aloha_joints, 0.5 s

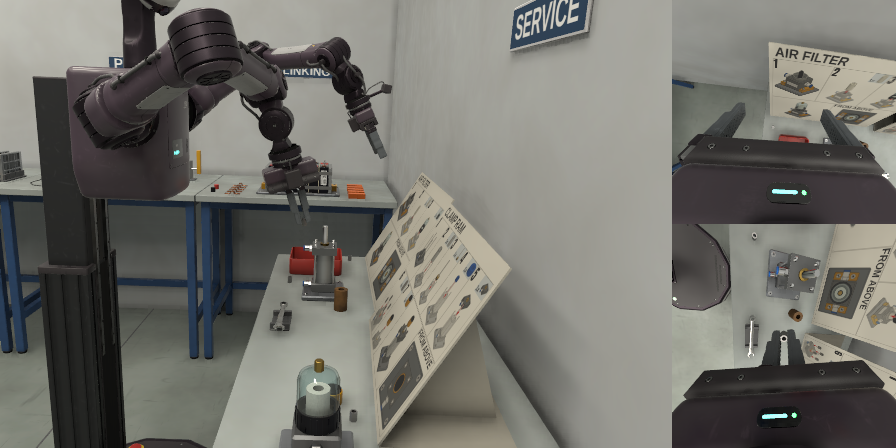R joints 119 39 -106 128 -72 4 -106, 423 -94 208, 27 10 -96, 93 23 28, 9. L joints 132 44 -119 94 -71 9 -39, 611 252 324, 45 2 -89, 4 -100 0, 110. Torso joints 764. Base. Camera 485 -1217 462, 1 97 -23, 100 0 4
[2.304, 0.760, -2.078, 1.633, -1.246, 0.154, -0.681, 1.00, 2.076, 0.681, -1.852, 2.228, -1.256, 0.064, -1.841, 0.08, 0.764, 0.000, 0.000, 0.000]

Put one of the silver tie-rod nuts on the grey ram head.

[2.304, 0.760, -2.078, 1.633, -1.246, 0.155, -0.681, 1.00, 2.105, 0.355, -1.908, 1.926, -1.200, 0.315, -2.261, 0.00, 0.763, 0.000, 0.000, 0.000]
